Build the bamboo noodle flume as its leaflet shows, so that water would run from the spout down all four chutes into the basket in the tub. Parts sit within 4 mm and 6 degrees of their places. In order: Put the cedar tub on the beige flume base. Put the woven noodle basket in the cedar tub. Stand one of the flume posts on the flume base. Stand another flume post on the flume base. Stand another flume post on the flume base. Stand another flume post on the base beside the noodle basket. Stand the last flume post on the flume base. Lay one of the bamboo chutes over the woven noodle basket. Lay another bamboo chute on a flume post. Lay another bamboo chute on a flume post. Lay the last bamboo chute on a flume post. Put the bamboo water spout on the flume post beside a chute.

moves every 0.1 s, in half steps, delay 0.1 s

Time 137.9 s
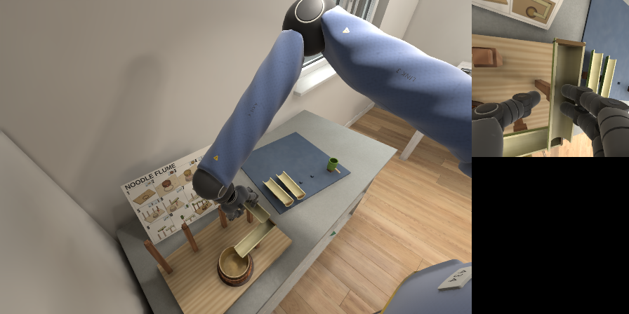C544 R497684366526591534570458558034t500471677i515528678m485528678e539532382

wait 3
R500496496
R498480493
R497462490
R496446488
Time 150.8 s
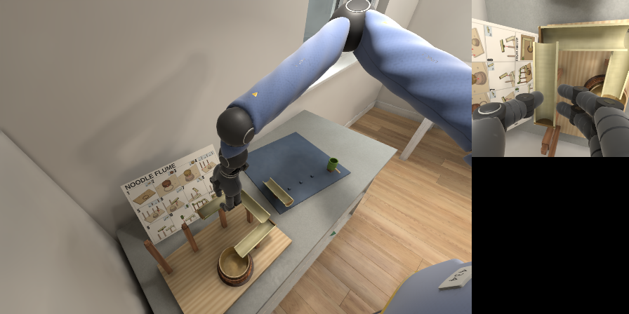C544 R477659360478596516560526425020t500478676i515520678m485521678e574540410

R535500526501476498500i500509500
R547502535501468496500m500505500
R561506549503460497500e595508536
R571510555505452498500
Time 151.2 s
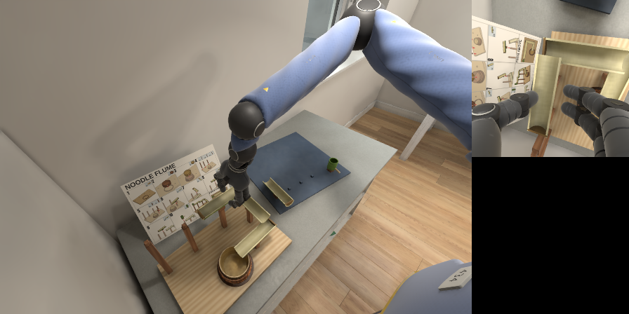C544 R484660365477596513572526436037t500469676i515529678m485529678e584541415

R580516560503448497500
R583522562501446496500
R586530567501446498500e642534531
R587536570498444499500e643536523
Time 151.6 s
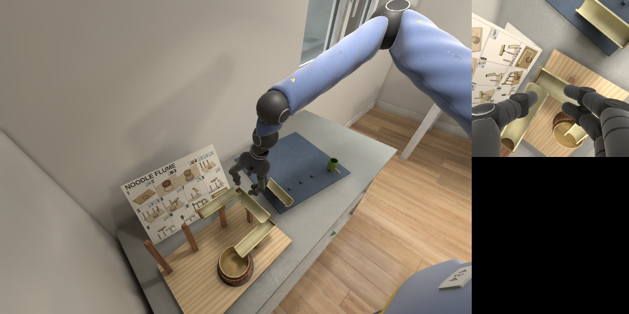C544 R501664378475597507591526468038t500469676i515530678m485530678e610545423

R589542570496444499500e641544518
R591548571496446500500e631550510
R589554570493448502500e619546503
R586560567493450502500e603544499
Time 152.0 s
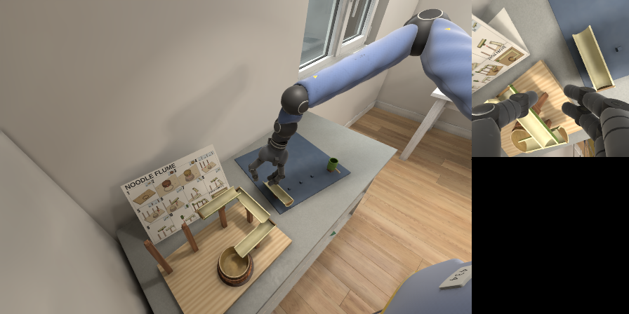C544 R522674395475596492596526510038t500469676i515530678m485530678e645555426

R579562562494454504500e583542495
R570564553494458504500e562536496
R554566538497466503500
R536562524499476502500
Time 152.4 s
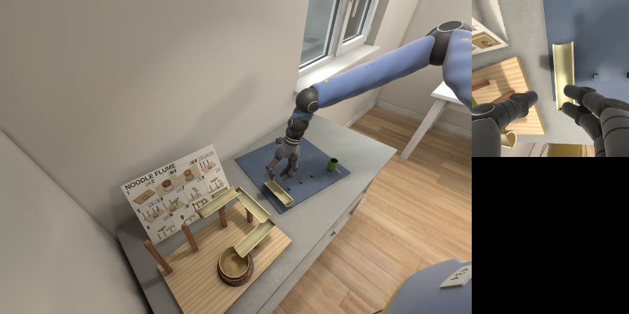C544 R537687406476595480588529537038t500469676i515530678m485530678e657561425

R516550508
R505536498
R500518494502500501500
R501504496
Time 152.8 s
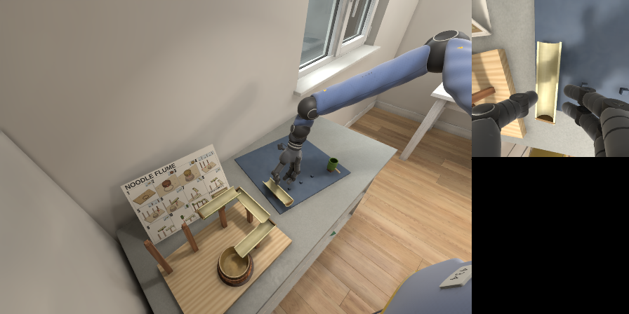C544 R542699409478595477583531546038t500469676i515530678m485530678e658567426

hold
hold
R500516496t500503500i500496500m500496500
R498536495t500504500i500495500m500495500
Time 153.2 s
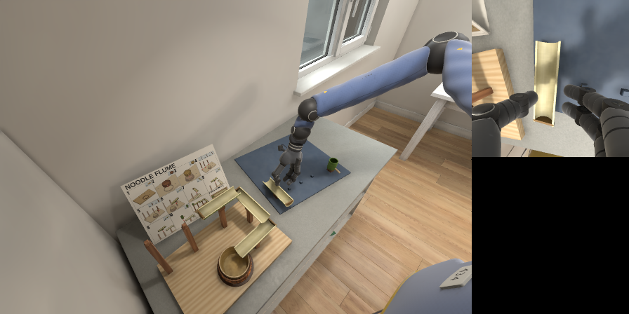C544 R542699409477595477583531546038t500469676i515530678m485530678e658567426

R498544493i500495500m500495500e481520504
R498542493t500504500i500495500m500495500e486520503
R498534493t500504500i500495500m500495500
R500526494t500504500i500495500m500495500
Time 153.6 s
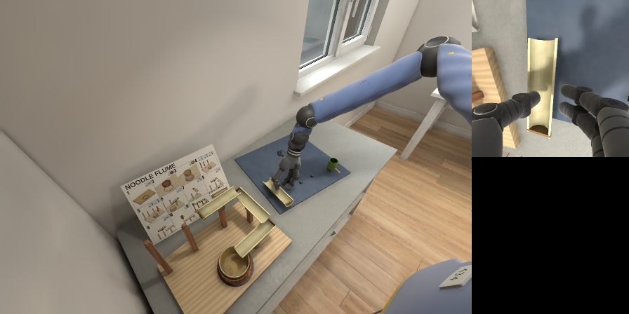C544 R541708408478595477583531546028t500473676i515524678m485524678e655571427

R500512496t500504500i500495500m500495500
Rt500504500i500495500m500495500
Rt500504501i500495500m500495500
Rt500504501i500495500m500495500
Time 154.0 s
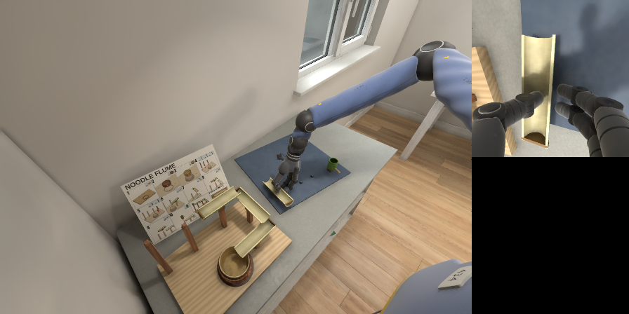C544 R541712408477595477583531546017t500479676i515518678m485518678e654574427

Rt500504500i500495500m500495500
Rt500506500i500495500m500495500
Rt500505500i500495500m500495500
Rt500505500i500495500m500495500
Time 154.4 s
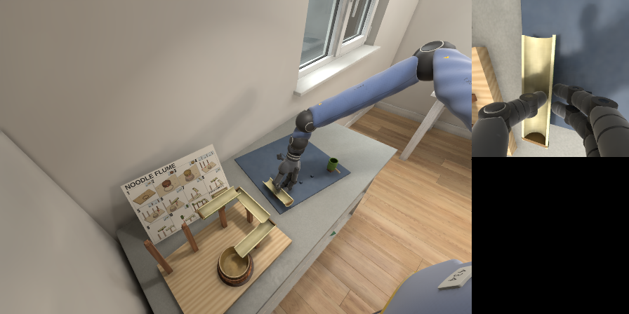C544 R541712408477595477583531546006t500484677i515513678m485512678e654574427

Ri500495500m500499500
Rt500506497i500496498m500496498
Rt500511495i500492496m500492496
R501496498t500516492i500489494m500488494
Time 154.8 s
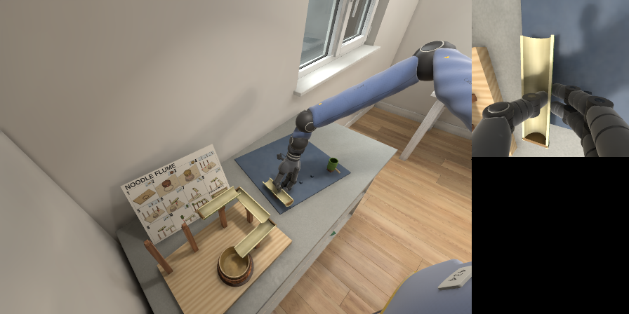C544 R541712408477595477583531546001t500487677i515509679m485510678e654574427

R501486498t500515493
R501474498t500515493i500489495m500488495
R500468496
R500466496
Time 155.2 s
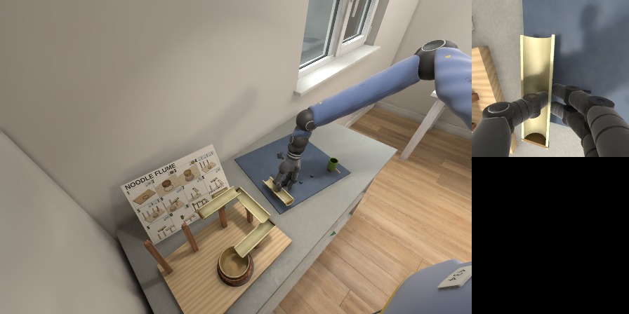C544 R541710408477595478583531546000t500488676i515509678m485509678e655573427

R499468497
R498472499
R499484497
hold
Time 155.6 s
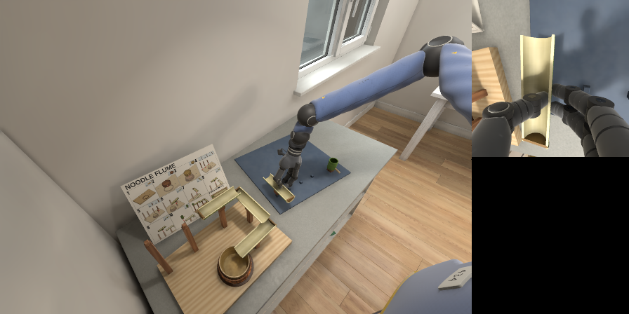C544 R541704408477595478583531546000t500488676i515509678m485509678e657570426

hold
hold
R498478495
R496460488501504498500
R489444468501512496500
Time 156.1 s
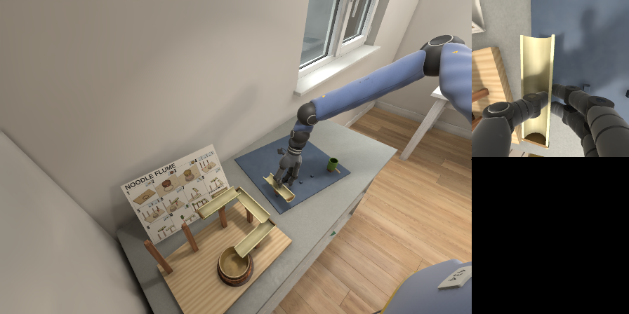C544 R541701407477595478583531546000t500488676i515509678m485509678e658568426

R480434447501520496500
R470422428501526496500e487466499
R466414416502532494500e472458500
R460412410502534494500e457454501
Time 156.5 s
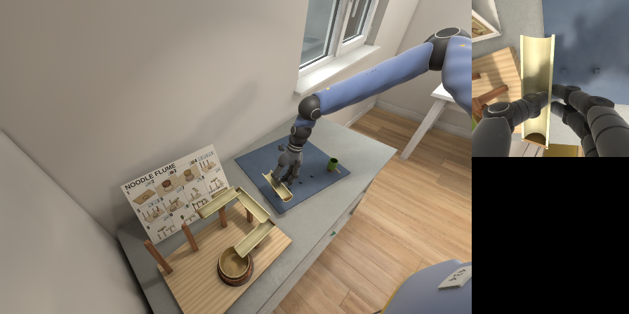C544 R537689398477595482589528535000t500488676i515509678m485509678e656563426

R452414409500536496500e444452500
R443418409500536496500
R436424411501536496500
R426428414501536498500
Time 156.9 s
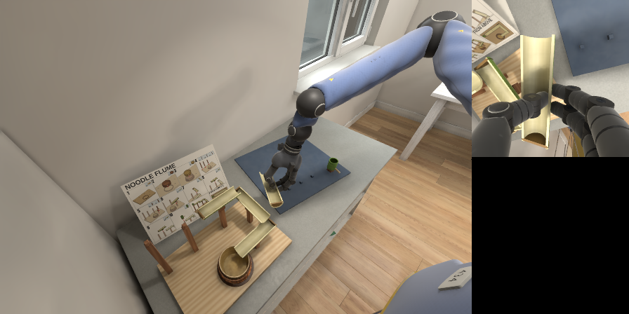C544 R528671380476597489596525510000t500488676i515509678m485509678e643552426

R420432413501536498500e382446485
R414438418500536500500e373440473
R407442419500536500500
R403448424500536500500
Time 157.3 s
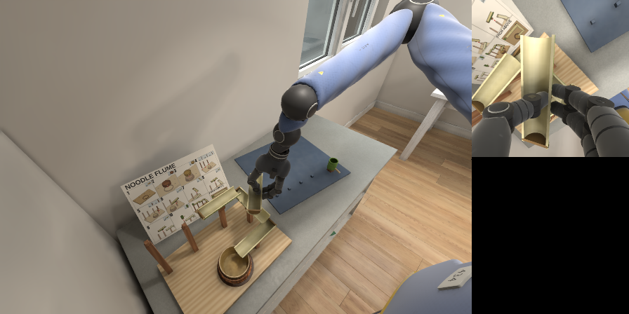C544 R511657363476597497596524484000t500488676i515509678m485509678e616540422

R399454427501538503500e368462454
R394464431500538504500e369466445
R387468437500536504500
R382478444500536504500
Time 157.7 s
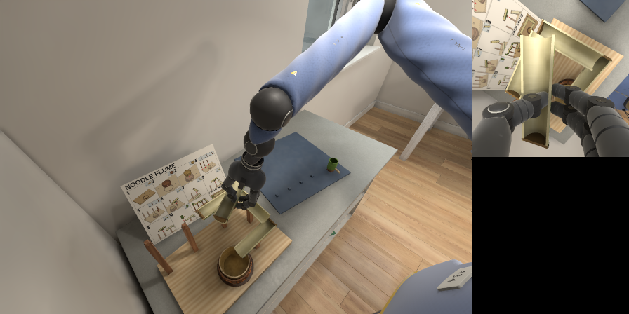C544 R489648348475597504588525459000t500488676i515509678m485509678e587530412

R380486450502536505500
R382494455502536507500e385500430
R387500459502534507500
R406512466502526507500
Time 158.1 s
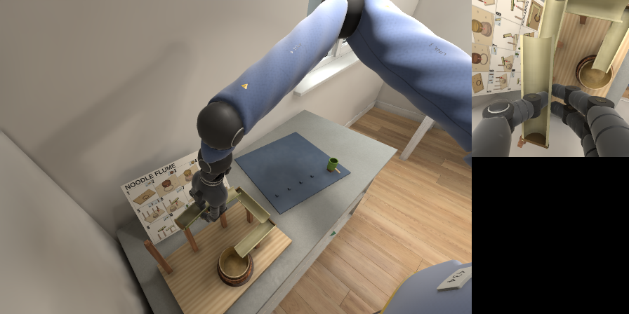C544 R463645338475596512573527437000t500488676i515509678m485509678e560528397

R431526474502520505500
R465534486
R489534496
R502520501501500503500
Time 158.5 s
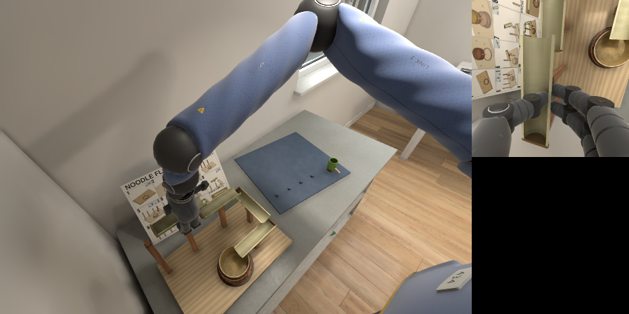C544 R448650333475595516562529427000t500488676i515509678m485509678e545532388

hold
hold
R500498496
hold
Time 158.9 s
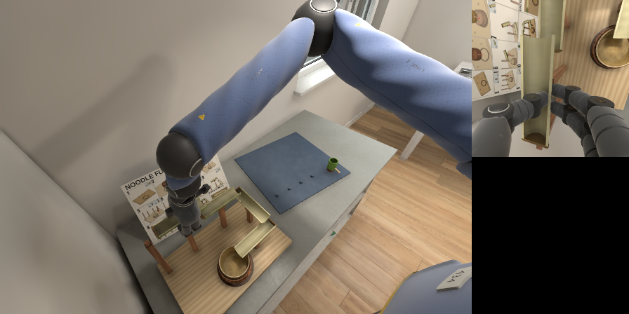C544 R448653333474595516561530427000t500488676i515509678m485509678e544534388

hold
hold
R501500498
hold
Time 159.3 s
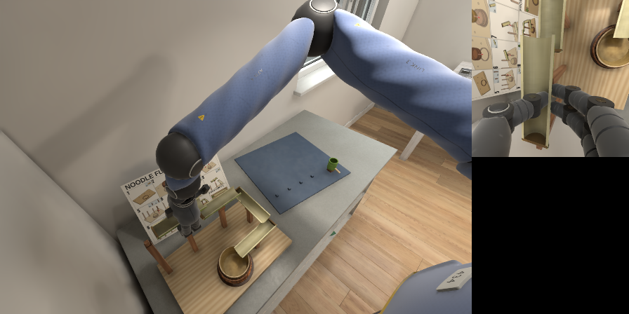C544 R448653333474595517561530427000t500488676i515509678m485509678e544534388

hold
hold
R501506498
R500512500500498500500
R500514500
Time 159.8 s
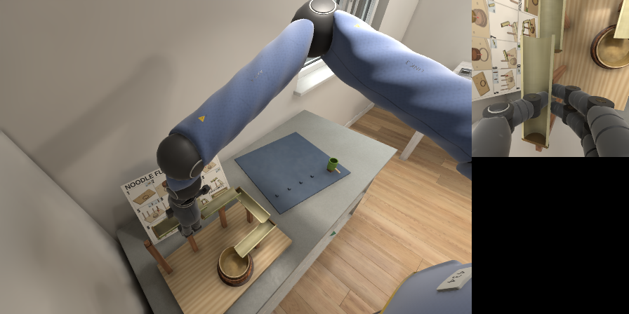C544 R448654334474595516562530427000t500488676i515509678m485509678e544535388

R499508497
R500506496
R500506496
hold
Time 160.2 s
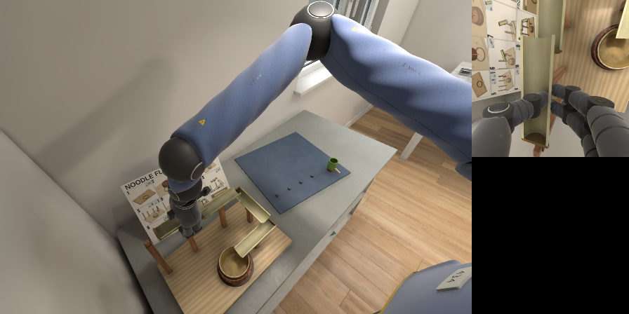C544 R448657334474595516562529427000t500488676i515509678m485509678e544537389

hold
hold
R499506497501500498500e496504499
R499512497e494508498
R499514497501498498500e497514503
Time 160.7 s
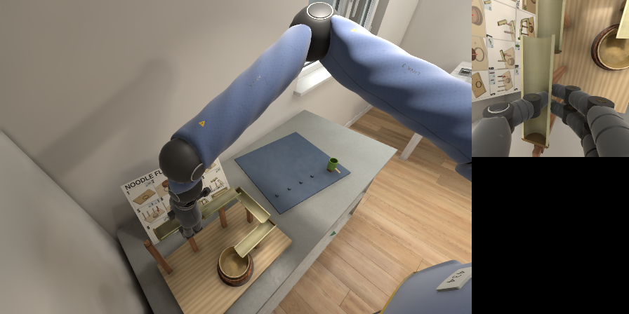C544 R448658334474595516562529427000t500488676i515509678m485509678e543537389

R501512498e499512504
R501506498e500508504
Re499506502
hold
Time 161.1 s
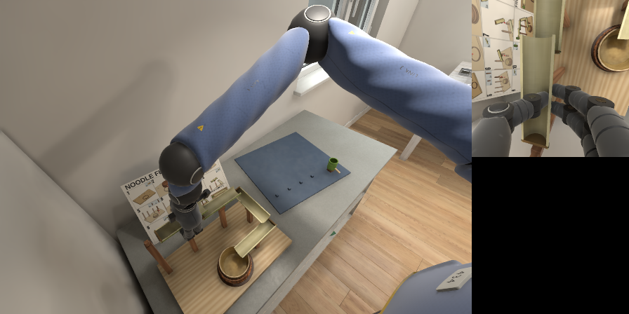C544 R448660334475595516563529428000t500488676i515509678m485509678e543538388

hold
Rt500507497i500494498m500494498
Rt500500501i500499500m500499500
Rt500499500i500501500m500501500
Rt500498500i500503500m500503500
Rt500497499i500504499m500504499
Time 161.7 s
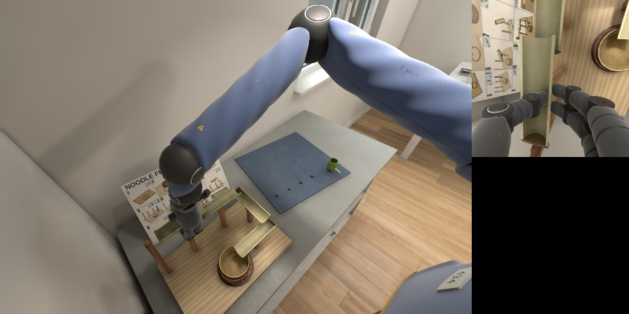C544 R448660334475595516563529428001t500486677i515510678m485510678e542538388

Rt500492500i500510500m500509500
Rt500490500
Rt500495500
Rt500499500m500503500
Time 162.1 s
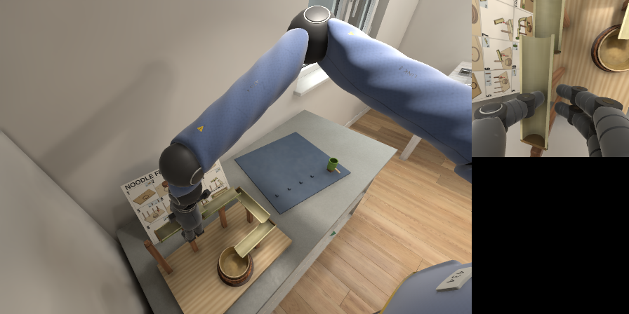C544 R448660334475595516563529428020t500477676i515520678m485519678e542539388

hold
hold
hold
R501490498
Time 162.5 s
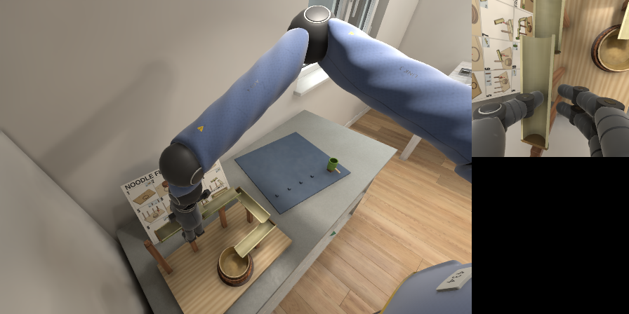C544 R448660334475595516563529428020t500478676i515521678m485521678e542539388

R501476496
R503462497
R505450498
R505450498
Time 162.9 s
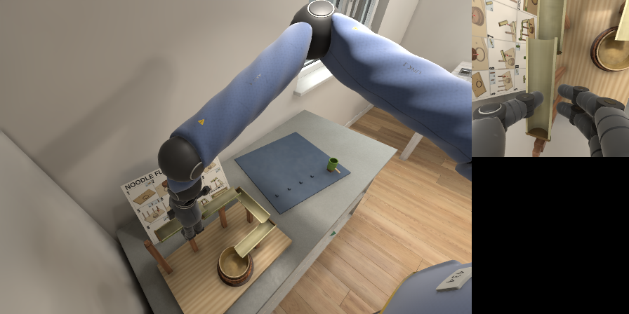C544 R448655334475595516563529428020t500478676i515521678m485521678e544536388

R503460497
R503474497e508486501
Re504492500
hold
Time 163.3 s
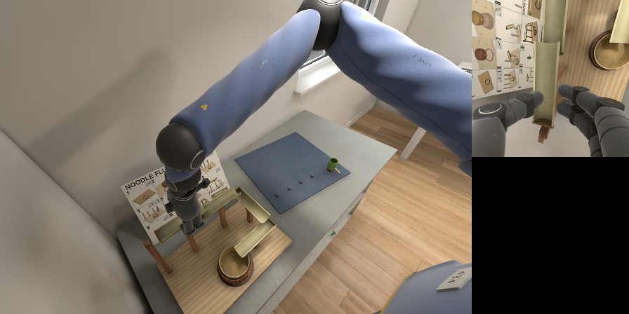C544 R449648334475595516563529428020t500478676i515521678m485521678e546531388

hold
hold
R515502506501498498500t500491500i500509500m500509500
R534508517505496498500t500483500i500517500m500517500
R558514533508494497500t500476500i500524500m500524500
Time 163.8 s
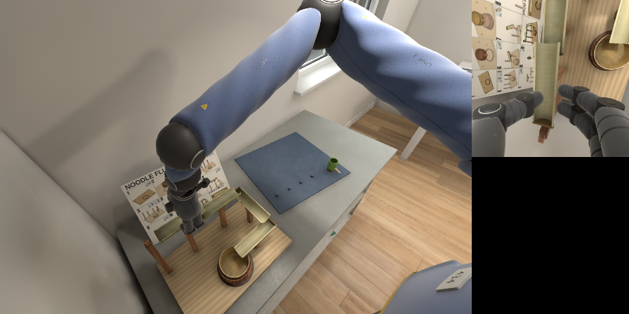C544 R451648335475596516564529429029t500473676i515525678m485525678e549530390

R578518543511490494500t500478500i500523500m500523500e542492531
R595522554514488492500e553488535
R606524558516486491500t500493500e557492537
R611526562517486489500e560496538
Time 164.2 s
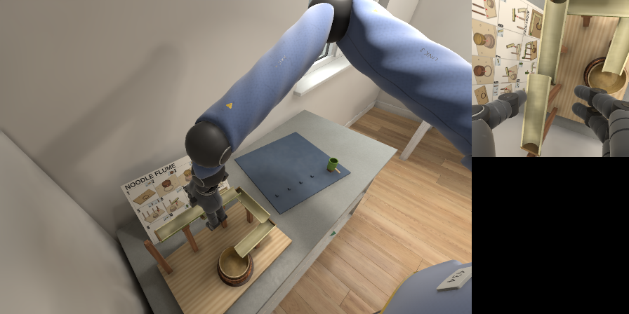C544 R466652344477595522569532435076t500450677i515549678m485549678e556528395

R612526564517488489500e561496536
R610528564517488489500e558482527
R611528562516486487500e552460509
R611526562516486487500e553468512
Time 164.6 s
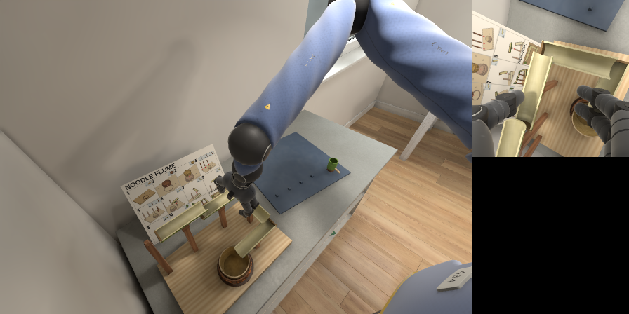C544 R490658359480593531577534446081t500448677i515551678m485551678e569526402

R611524562516488487500e558494527
R613526563516488487500e560510534
R612528565516488487500e561514532
R610528564516488487500e562516533
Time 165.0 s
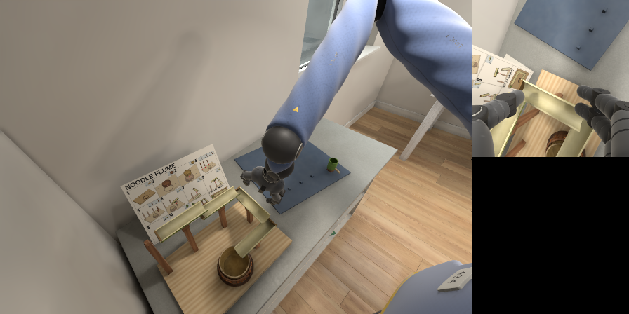C544 R515664372485591539585532458081t500447677i515551678m485551678e582522406

R610526564516488487500e565518531
R611526562516488487500
R613526563516488487500
R612526564516488485500e578532532
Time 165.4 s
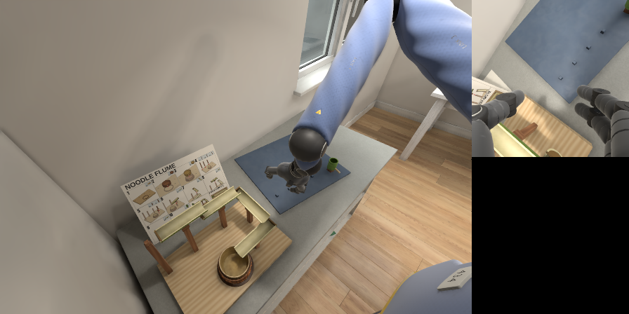C544 R539670387488587547591528470081t500447677i515551678m485551678e596526413

R613526563516488485500e577532527
R610526564517488485500e587538529
R610526564516490485500e600542530
R610526564516490487500e611544523
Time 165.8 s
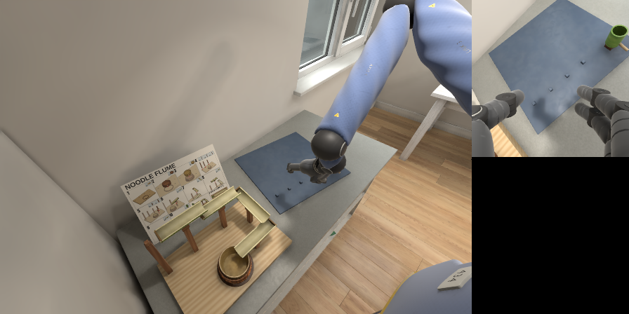C544 R563676401492583555596522482081t500447677i515551678m485551678e614532419

R607526560516490487500e625546520
R599522555514492486500e633560517
R590520550512494485500e646572511
R582518549511494487500e655570499
